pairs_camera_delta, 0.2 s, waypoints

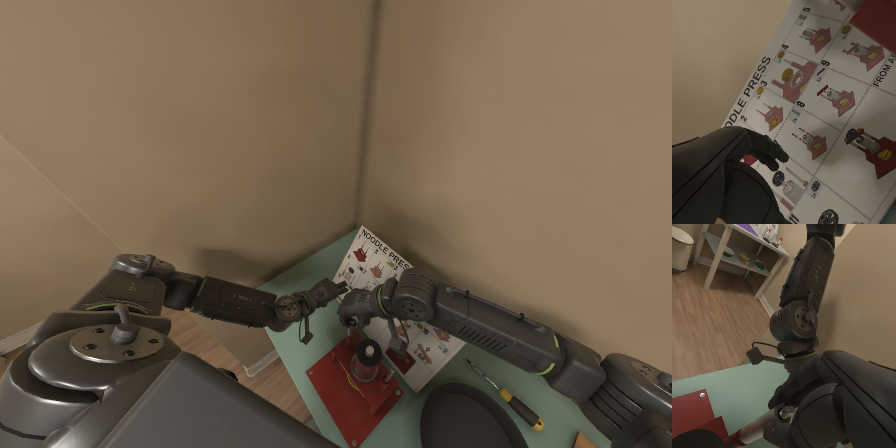R 39 232 525, -3 73 68, -93 -27 25, 10, tips 13 27 104, 20 49 106, 6 50 106, -9 36 47, -18 35 43. L -5 225 704, 22 31 93, -81 59 0, 69, tips 13 2 105, 20 -80 106, 5 -80 105, -8 -34 55, -18 -33 50. Base. Camera 800, 0 -71 -70

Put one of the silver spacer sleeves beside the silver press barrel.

R: position x=+0 y=+10 z=+10 rotation rx=+0.1 ry=+0.1 rz=+0.0 grip=-10 thumb thumb_x=+2 thumb_y=+17 thumb_z=-6 index index_x=-2 index_y=-8 index_z=-4 middle middle_x=-1 middle_y=-8 middle_z=-4 ring ring_x=+1 ring_y=-1 ring_z=+1 little little_x=+0 little_y=+0 little_z=+0 | L: position x=+0 y=+0 z=+0 rotation rx=+0.0 ry=+0.2 rz=+0.4 grip=+1 thumb thumb_x=+0 thumb_y=+0 thumb_z=+0 index index_x=+0 index_y=+0 index_z=+0 middle middle_x=+0 middle_y=-1 middle_z=+0 ring ring_x=+0 ring_y=+0 ring_z=+0 little little_x=+0 little_y=+0 little_z=-1 | base forward=+0 left=+0 turn_left=+0.0
